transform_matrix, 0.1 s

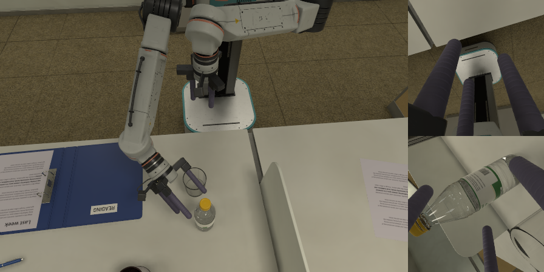R 888 -232 123, 63 57 -52, 0 -67 -74, 110. L 601 -160 279, 0 0 -100, -7 -100 0, 56. Camera 1116 -218 880, -53 6 -85, 9 100 1
right matrix: 0.773 0.004 0.635 0.888 -0.467 -0.673 0.573 -0.232 0.430 -0.739 -0.518 0.123; gripper: 0.110
left matrix: 0.998 -0.070 0.002 0.601 -0.070 -0.998 0.002 -0.160 0.002 -0.002 -1.000 0.279; gripper: 0.056

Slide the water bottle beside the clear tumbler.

right matrix: 0.769 0.003 0.639 0.913 -0.471 -0.673 0.570 -0.210 0.432 -0.739 -0.517 0.098
left matrix: 0.998 -0.070 0.001 0.600 -0.070 -0.998 0.002 -0.160 0.001 -0.002 -1.000 0.279
